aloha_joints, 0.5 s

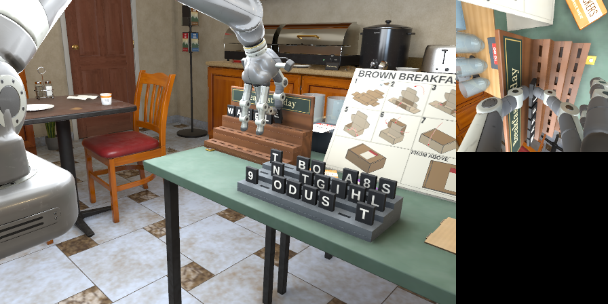R joints -37 48 -54 82 39 49 142, 820 26 157, 49 -4 -87, -87 6 -50, 5, tips 0 -17 176, 30 114 166, 0 12 179, -30 111 168. Torso joints 654. Base. Camera -73 -571 340, 72 63 -29, 66 -75 1
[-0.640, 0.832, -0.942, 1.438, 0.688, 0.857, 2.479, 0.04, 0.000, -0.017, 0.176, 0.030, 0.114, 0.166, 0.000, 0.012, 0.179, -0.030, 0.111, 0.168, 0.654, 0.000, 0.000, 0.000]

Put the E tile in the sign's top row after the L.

[-0.631, 0.845, -0.936, 1.430, 0.678, 0.878, 2.478, 0.00, 0.000, -0.013, 0.174, 0.030, 0.114, 0.166, 0.000, 0.005, 0.176, -0.030, 0.112, 0.167, 0.654, 0.000, 0.000, 0.000]
